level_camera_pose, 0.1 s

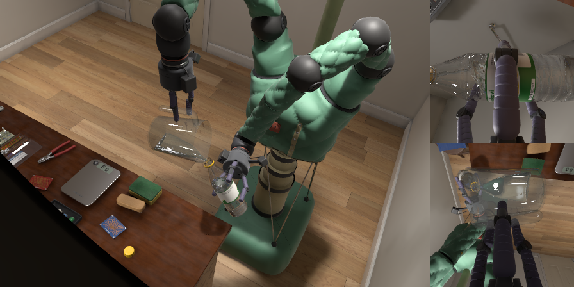R -39 639 722, 10 99 -5, -99 9 -13, 32. L 111 872 643, -27 -8 -96, 7 99 -10, 82. Camera 1034, 6 72 69, 100 -8 0
R490660430510599495401509487032 L528718411473492404507599490082

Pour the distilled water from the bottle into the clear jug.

R491659430509599495401509487000 L528718411473492404507599490073
